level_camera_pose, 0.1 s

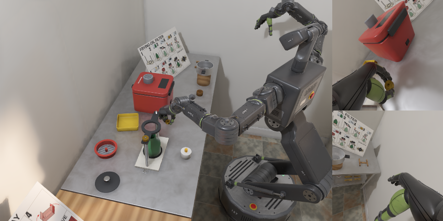R 611 704 1610, 0 100 -1, -54 1 84, 96, tips 15 -12 123, 21 106 124, 4 106 125, -13 107 122, -28 104 102. L 9 991 1082, -1 100 1, 70 1 -71, 21, tips 16 -27 124, 24 -63 125, 7 -65 125, -9 -40 59, -21 -39 54. Base. Camera 1049, 0 65 76, 100 0 0
R653676652500600499446501584096t500500500i500500500m500500500r500500500l500500500 L502748520499600501570501429021t500500500i500500500m500500500r500500500l500500500 B500500500

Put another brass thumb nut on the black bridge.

R653676652500600500446500584096 L501736519499600501578501438006t501487496i499506498m500507497r500500499l500499498
